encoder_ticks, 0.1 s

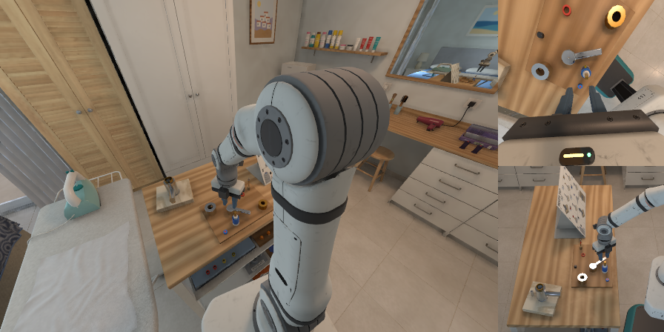R joints -7 4 130 1 46 -132, 414 47 155, 0 1 -100, -67 -74 -1, 30. Torso joints 501. Base. Camera 4 120 683, 72 -27 -64, -35 -94 0
1967,2092,3528,2058,2573,551,30,501,0,0,2048

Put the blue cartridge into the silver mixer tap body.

1989,2085,3532,2050,2581,519,30,501,0,0,2048
